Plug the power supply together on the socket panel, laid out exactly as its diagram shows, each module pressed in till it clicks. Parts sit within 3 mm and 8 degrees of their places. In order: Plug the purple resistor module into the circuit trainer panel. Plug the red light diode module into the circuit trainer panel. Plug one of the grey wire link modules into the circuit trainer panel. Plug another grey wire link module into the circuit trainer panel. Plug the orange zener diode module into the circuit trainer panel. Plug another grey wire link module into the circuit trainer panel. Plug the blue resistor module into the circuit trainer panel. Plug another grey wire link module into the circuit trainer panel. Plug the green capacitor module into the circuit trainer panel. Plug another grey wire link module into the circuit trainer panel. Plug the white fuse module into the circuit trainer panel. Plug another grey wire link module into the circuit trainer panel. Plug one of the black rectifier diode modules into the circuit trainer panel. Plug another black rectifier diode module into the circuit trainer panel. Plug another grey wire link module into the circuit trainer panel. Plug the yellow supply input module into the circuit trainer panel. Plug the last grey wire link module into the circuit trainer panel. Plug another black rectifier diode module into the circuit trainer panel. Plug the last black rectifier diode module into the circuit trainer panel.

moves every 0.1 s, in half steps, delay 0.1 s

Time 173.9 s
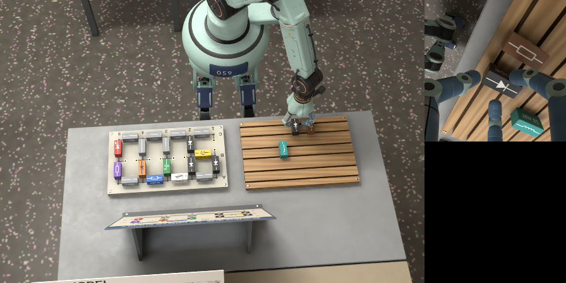C562 R576903485500600500507500400041t500472646i525514646m476514646e547764515

R500522500t500502500i499500500m501500500
R500518500t500504499i494497498m506497498
Rt500504500i496498500m504498500
Ri497498501m503498501
Rt500503501i498499501m502499501
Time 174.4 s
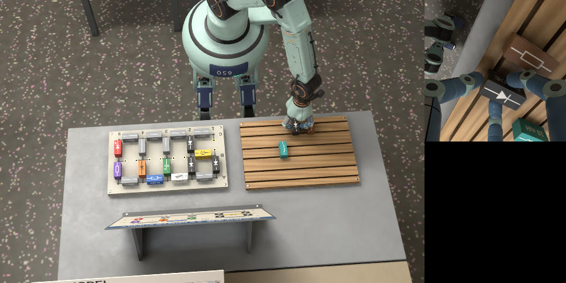C562 R576908485500600500507500400030t500477646i520511646m481512646e549768512

R500498500t500499500i497498500m503498500
R500486500i495497500m504497500
R498470499t500504498i496498498m504497498
R490450499t500508498i492496496m508496496
R476438496t500510497i489494494m512494494
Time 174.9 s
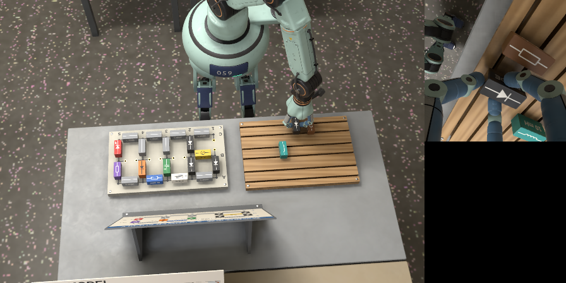C562 R575905485500600500507500400027t500477646i518510647m481510647e547765514

R445438488
R416452481
R397472475
R389490474i489495495
R387500474
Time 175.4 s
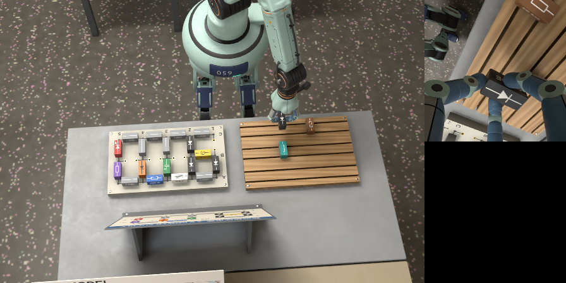C562 R555891481501600500507500400025t500479646i518510646m483510646e530755522

R385502473
R385500473
R385500473
R387504474
R391508473499500502500
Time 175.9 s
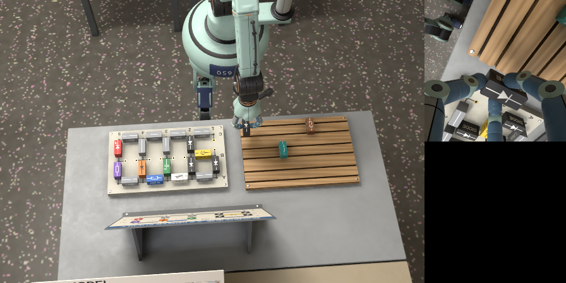C562 R524891474501600500507500400025t500480646i518510646m482510646e518755520

R407516476
R424526482
R449532488499500502500
R473532493i489495495m511495495
R486526498
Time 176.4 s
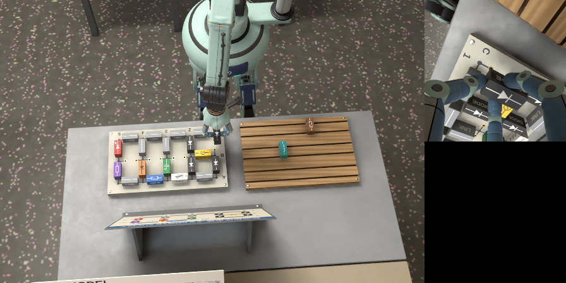C562 R503897469500600500507500400025t500480646i518510646m482510646e511760512

R496518499
hold
R500502500
hold
hold
R500508500t500513494i482492491m517492491
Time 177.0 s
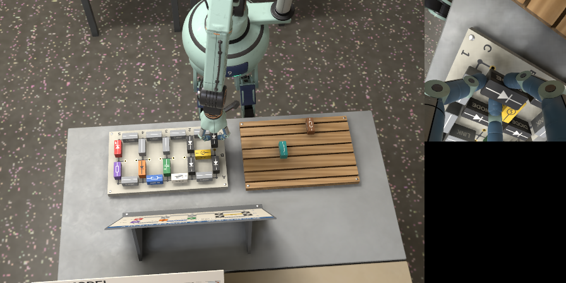C562 R502900469500600500507500400025t500480646i518510646m483510646e510761510

R500516500t500519490i475487484m525487484
R500518500t500519490i474487484m526487484
R500516500m526486484
R500516500
R500516500
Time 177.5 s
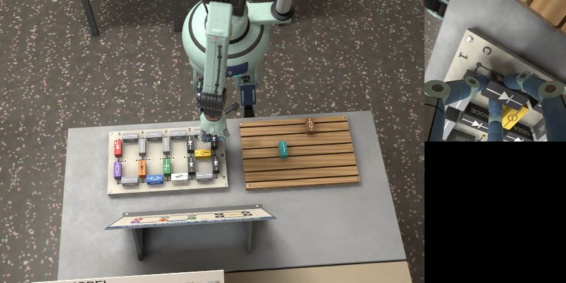C562 R502904469500600500507500400023t500481645i517510646m483510646e510764507

R501520498
R501526496
R500528494
R500530494i476487485m524487485
R500524494
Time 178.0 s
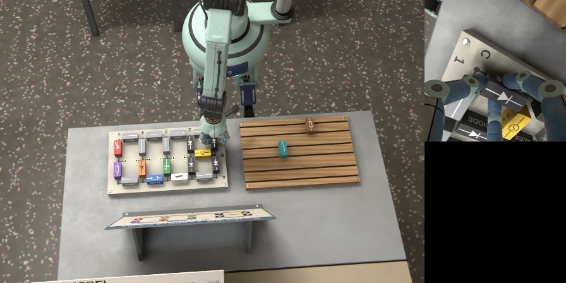C562 R502908469500600500507500400022t500481645i517509645m483508645e510767504

hold
hold
R501514498
R499506502t500515493i481491490m518491490
R499506502t500505498i493497497m507497497
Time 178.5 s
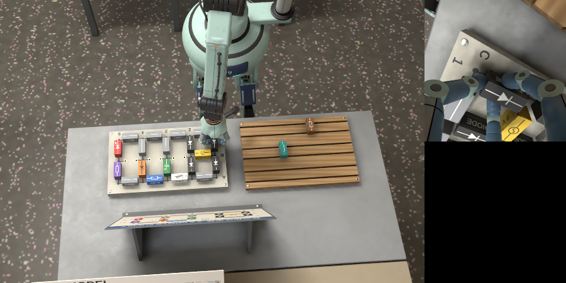C562 R502909469500600500507500400022t500480645i517508645m483507645e510767504

R499504502t500499500i501500500m499500500
Rt500496500i502501500m498501500
R500500500t500496500i502501500m497501500
R500488500
R500472500t500499500i501501500
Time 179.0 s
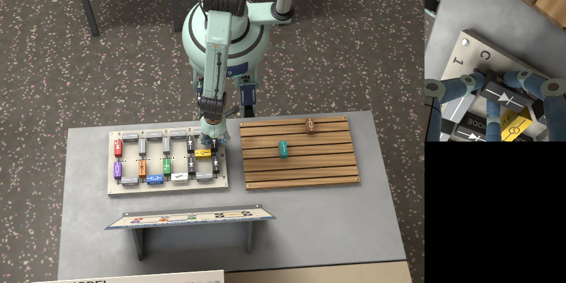C562 R502908469500600500507500400029t500476645i520509645m480509645e510766505

R499450502
R499434502i501501500m498502500
R499416504t500498501i502503501m497503501
R499408508t500497501i503503501m497504501
R499414516t500497501i502503501
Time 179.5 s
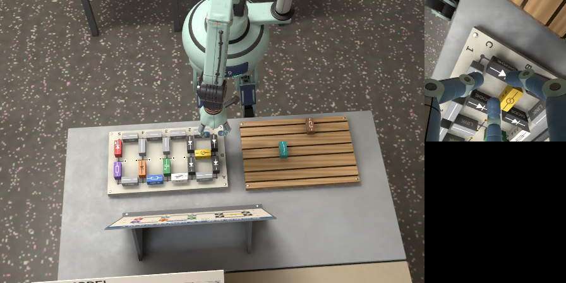C562 R502889470500600499507499400035t500474646i522512646m477511646e512755520

R498432525t500498501i502502501m499502501
R496460530
R496486530
R498498525m500501500
R498500518
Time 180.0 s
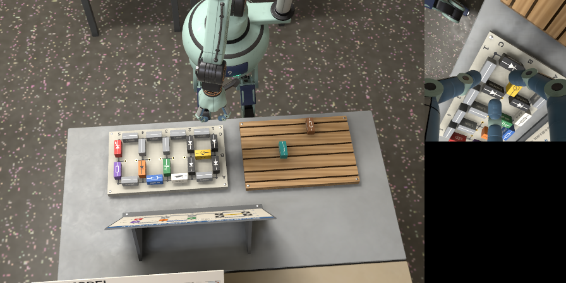C562 R502879478500600500507500400039t500472647i524513647m476513647e513749532

hold
R501502503
hold
R500500500
hold
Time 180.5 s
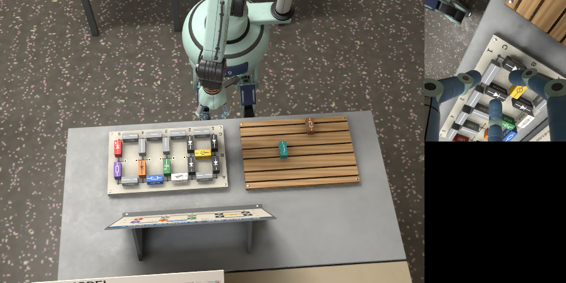C562 R502879479500600500507500400039t500472647i524513647m476514647e513749533

hold
hold
hold
hold
hold
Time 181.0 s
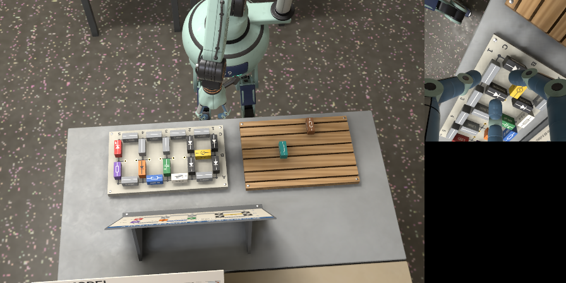C562 R502879479500600500507500400039t500472647i524513647m476514647e513749533

hold
hold
hold
hold
hold
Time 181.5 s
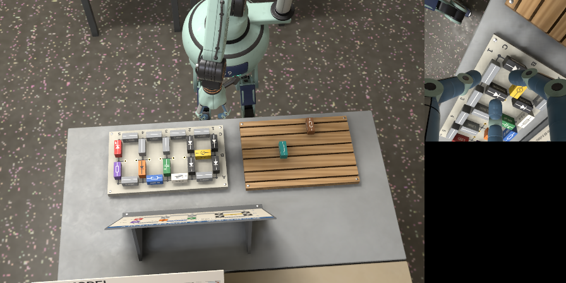C562 R502879479500600500507500400039t500472647i524513647m476514647e513749533

done
